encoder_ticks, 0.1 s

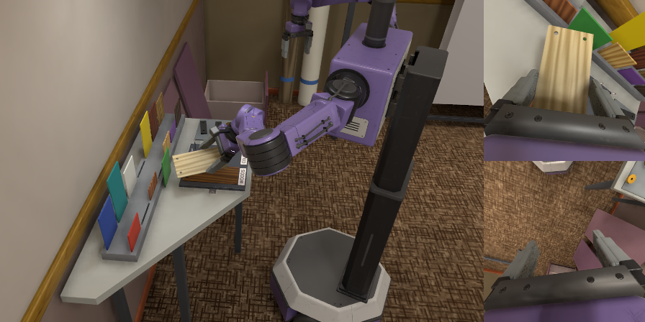R joints 156 73 35 129 75 105 -128, 383 -291 257, 0 0 -100, 62 79 0, 94. L joints 98 79 55 139 -127 -87 -28, 443 311 107, 59 25 -77, 67 -68 30, 88. Torso joints 775. Base. Camera -114 1199 935, 34 -70 -63, -89 -45 2
3820,2877,2442,3516,2898,3246,591,94,3158,2946,2678,3627,603,1062,1730,88,775,0,0,2048

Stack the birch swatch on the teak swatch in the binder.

3820,2878,2442,3517,2898,3247,591,94,3158,2849,2648,3612,633,1039,1544,80,775,0,0,2048
